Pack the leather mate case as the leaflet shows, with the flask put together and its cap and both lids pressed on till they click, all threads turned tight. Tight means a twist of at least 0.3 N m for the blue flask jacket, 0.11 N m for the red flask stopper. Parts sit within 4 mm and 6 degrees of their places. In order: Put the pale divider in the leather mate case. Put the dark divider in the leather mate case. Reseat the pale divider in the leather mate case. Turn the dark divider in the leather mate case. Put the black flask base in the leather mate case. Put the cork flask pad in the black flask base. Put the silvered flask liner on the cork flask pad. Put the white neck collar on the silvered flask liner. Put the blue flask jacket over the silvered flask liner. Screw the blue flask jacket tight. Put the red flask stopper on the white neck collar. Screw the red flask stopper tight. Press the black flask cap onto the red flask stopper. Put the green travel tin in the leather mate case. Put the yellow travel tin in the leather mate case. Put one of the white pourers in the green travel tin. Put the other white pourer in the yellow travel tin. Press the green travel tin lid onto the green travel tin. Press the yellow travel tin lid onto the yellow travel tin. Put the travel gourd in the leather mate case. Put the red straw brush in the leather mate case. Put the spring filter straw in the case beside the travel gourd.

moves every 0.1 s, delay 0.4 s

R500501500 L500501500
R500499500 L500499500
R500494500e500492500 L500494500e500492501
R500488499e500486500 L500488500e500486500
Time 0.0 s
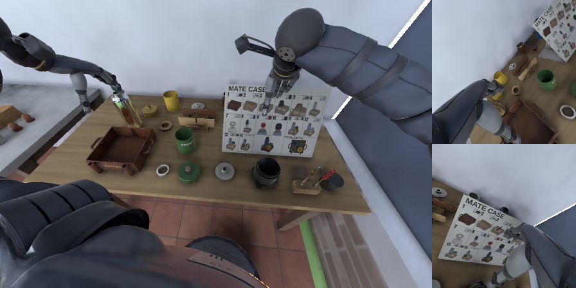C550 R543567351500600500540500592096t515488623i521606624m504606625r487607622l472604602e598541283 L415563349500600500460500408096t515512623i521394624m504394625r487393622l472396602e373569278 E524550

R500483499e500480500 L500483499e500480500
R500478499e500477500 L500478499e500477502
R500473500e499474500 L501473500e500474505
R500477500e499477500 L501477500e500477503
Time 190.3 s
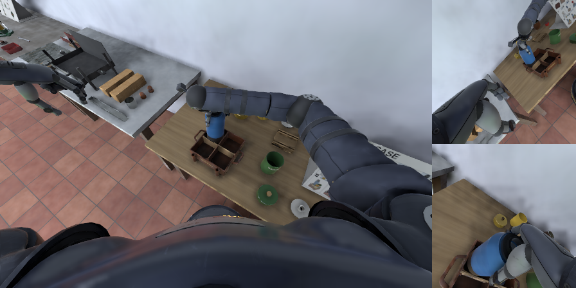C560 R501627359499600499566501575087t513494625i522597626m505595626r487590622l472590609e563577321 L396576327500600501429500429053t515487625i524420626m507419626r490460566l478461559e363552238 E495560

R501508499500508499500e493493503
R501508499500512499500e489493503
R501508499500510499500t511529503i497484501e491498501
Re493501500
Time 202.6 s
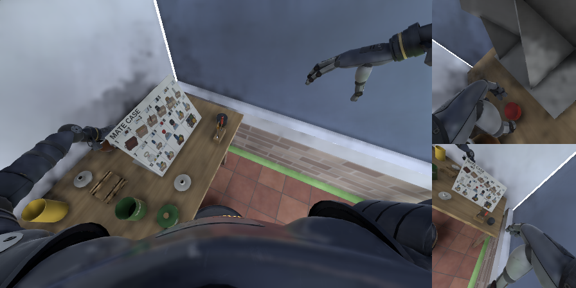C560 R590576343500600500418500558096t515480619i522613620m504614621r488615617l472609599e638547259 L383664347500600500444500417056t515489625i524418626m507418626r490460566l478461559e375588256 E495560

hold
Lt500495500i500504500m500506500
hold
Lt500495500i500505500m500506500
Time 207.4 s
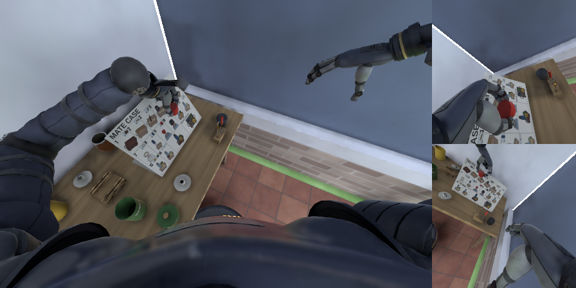C560 R590576343500600500418500558096t515480619i522613620m504614621r488615617l472609599e638547259 L463597345500600500495500400035t515481624i524431625m506430625r490457556l478458551e390577290 E495560

hold
B500500501
B500500506
R499501500 B500500513
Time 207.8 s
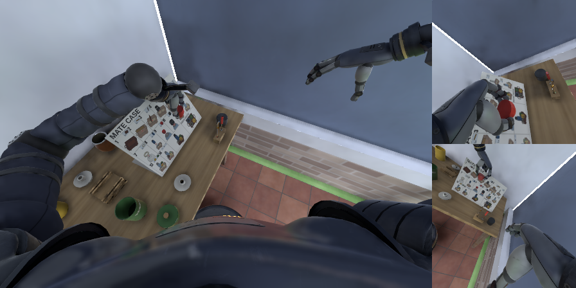C560 R590576343500600500418500558096t515480619i522613620m504614621r488615617l472609599e638547259 L466600345500600500498500400036t515481624i524431626m506430625r490457556l478458551e394579292 E495560

B499500521
R498501501 B499500529
L499501499 B499500536
B499500541
R499501500 L499501500 B498500547
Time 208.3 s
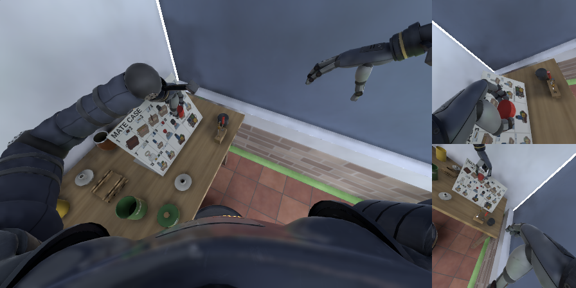C560 R590576343500600500419500558096t515480619i522613620m504614621r488615617l472609599e638547259 L466600345500600500498500400036t515481624i524431626m506430625r490457556l478458551e394579292 E495560

B498500553
B498500558
R499500500 L498501499 B498500563
B498500568
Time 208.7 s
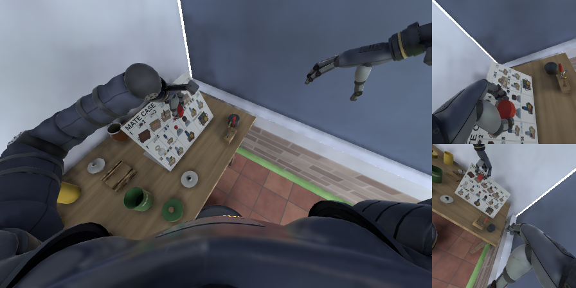C560 R590576343500600500418500558096t515480619i522613620m504614621r488615617l472609599e638547260 L466600345500600500498500400036t515481624i524431626m506430625r490457556l478458551e394579292 E495560

R499501500 B498500572
R499501500 B497500575
B497500578
B497500580
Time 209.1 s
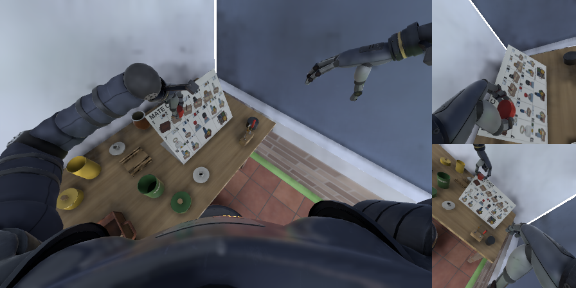C560 R590576343500600500418500558096t515480619i522613620m504614621r488615617l472609599e638547260 L466600345500600500498500400036t515481624i524431626m506430625r490457556l478458551e394579292 E495560

B498500582
B498500583
B497500583
B497500583
